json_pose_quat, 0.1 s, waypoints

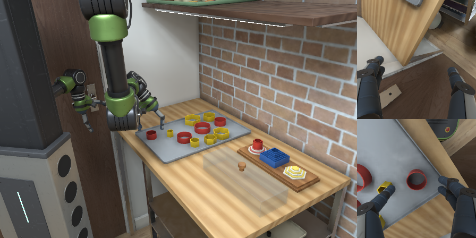R 456 -185 62, 0 0 -100, -11 99 0, 89, tips 0 -53 145, 12 52 147, -12 52 147. L 457 79 99, 53 -27 -80, -76 26 -60, 126, tips 0 75 145, 12 -74 147, -12 -74 147. Base. Camera -713 -603 682, 88 21 -43, 21 -98 -4
{"right": {"position": [0.456, -0.185, 0.062], "rotation": [0.002, 0.053, -0.999, 0.000], "gripper": 0.089, "thumb": [0.000, -0.053, 0.145], "index": [0.012, 0.052, 0.147], "middle": [-0.012, 0.052, 0.147]}, "left": {"position": [0.457, 0.079, 0.099], "rotation": [0.150, -0.539, 0.781, -0.278], "gripper": 0.126, "thumb": [0.000, 0.075, 0.145], "index": [0.012, -0.074, 0.147], "middle": [-0.012, -0.074, 0.147]}, "base": [0.000, 0.000, 0.000]}

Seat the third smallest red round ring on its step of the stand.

{"right": {"position": [0.456, -0.186, 0.057], "rotation": [-0.001, 0.052, -0.999, -0.003], "gripper": 0.077, "thumb": [0.000, -0.047, 0.145], "index": [0.012, 0.048, 0.147], "middle": [-0.012, 0.047, 0.147]}, "left": {"position": [0.457, 0.079, 0.100], "rotation": [0.151, -0.541, 0.780, -0.277]}}
